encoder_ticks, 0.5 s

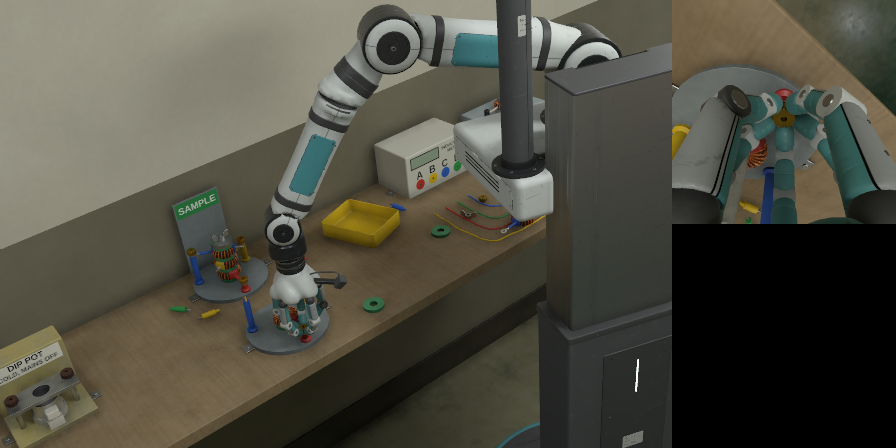R joints -80 67 82 0 31 -15, 158 579 48, 0 0 -100, -9 100 0, 17, tips 0 -16 147, 15 -5 146, 10 14 146, -9 14 146, -16 -4 146. Torso joints 877. Base. Camera -1180 730 1078, 84 -16 -51, -27 -95 -14
1133,2810,2977,2045,2403,1882,17,0,-16,147,15,-5,146,10,14,146,-9,14,146,-16,-4,146,877,0,0,2048

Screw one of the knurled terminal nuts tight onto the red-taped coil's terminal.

1132,2808,2980,2039,2402,2576,2,0,-7,142,5,-1,140,2,4,140,-3,3,140,-2,-3,139,877,0,0,2048
